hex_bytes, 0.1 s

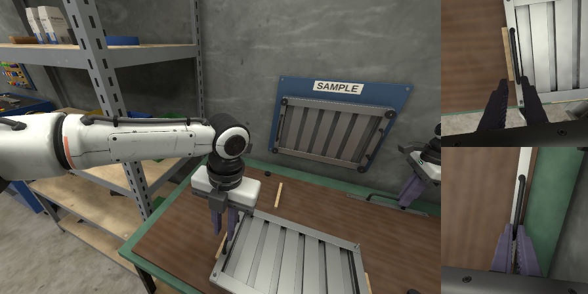R 609 458 410, 0 100 0, 39 0 92, 7. L 9 391 257, 0 100 1, 92 1 -40, 22. Base. Camera 507, 0 52 86, 100 0 0

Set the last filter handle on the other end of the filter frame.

800800800800800800FFF7B57067F0804824734D37800800800
